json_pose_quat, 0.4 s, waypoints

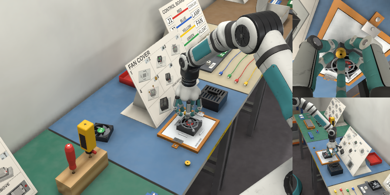R 670 -132 54, 0 0 -100, -100 1 0, 32, tips 0 -24 147, 23 -7 146, 14 20 147, -14 19 146, -23 -7 146. Base. Camera -108 618 922, 66 -46 -59, -58 -82 -1
{"arm": {"position": [0.670, -0.132, 0.054], "rotation": [0.001, 0.705, -0.710, 0.000], "gripper": 0.032, "thumb": [0.000, -0.024, 0.147], "index": [0.023, -0.007, 0.146], "middle": [0.014, 0.020, 0.147], "ring": [-0.014, 0.019, 0.146], "little": [-0.023, -0.007, 0.146]}, "base": [0.000, 0.000, 0.000]}

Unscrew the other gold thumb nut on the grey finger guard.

{"arm": {"position": [0.670, -0.131, 0.052], "rotation": [0.002, 0.713, -0.701, 0.000], "gripper": 0.025, "thumb": [0.000, -0.019, 0.146], "index": [0.020, -0.006, 0.146], "middle": [0.011, 0.016, 0.146], "ring": [-0.012, 0.016, 0.146], "little": [-0.019, -0.006, 0.146]}}
